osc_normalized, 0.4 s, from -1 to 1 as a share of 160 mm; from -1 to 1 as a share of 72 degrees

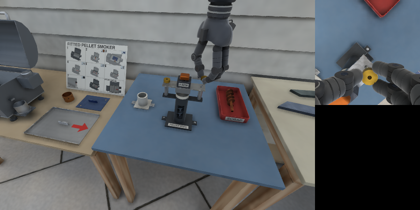R 621 48 250, -1 -1 -100, -62 -78 1, 14, tips 0 -18 176, 15 16 178, -15 19 178. Base. Camera 133 30 508, 70 28 -65, 37 -93 0

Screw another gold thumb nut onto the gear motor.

[0.011, 0.018, -0.070, 0.000, 0.000, 0.000, 1.00, 0.000, 0.000, 0.000, 0.000, 0.000, 0.000, 0.000, 0.000, 0.000, 0.000, 0.000, 0.000]
